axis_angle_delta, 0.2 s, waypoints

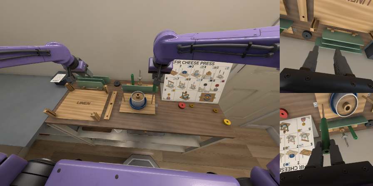R 508 -51 283, 41 0 -91, 0 100 0, 21. L 554 370 224, 42 0 -91, 0 100 0, 40. Base. Camera 126 6 603, 63 5 -78, 8 -100 0

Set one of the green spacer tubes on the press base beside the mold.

right position: 0.0 0.0 -1.2; rotation: -0.42 -0.77 0.47 0.9; gripper: 1.1
left position: 0.0 0.0 0.0; rotation: -0.04 0.93 0.36 0.4
base: 0.0 0.0 0.0
